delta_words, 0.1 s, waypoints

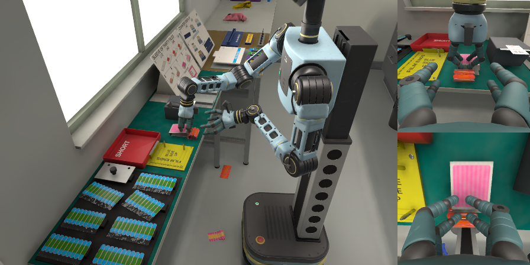R -87 839 1149, -9 100 0, 20 1 98, 10, tips 19 -16 128, 19 10 128, -19 12 128, -19 -12 128. L 10 793 1124, -93 31 18, 19 0 98, 92, tips 19 54 131, 19 -54 131, -19 -53 131, -19 54 131. Base. Camera 1675, -2 60 80, 100 3 0

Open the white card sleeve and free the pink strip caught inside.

R right 3 down 8 away 3 tipright 3 open 10t499498502i500507503m500505502r500495502 L left 1 away 1 tipaway 0 open 1t500500500i500500500m500500500r500500500 B500500500
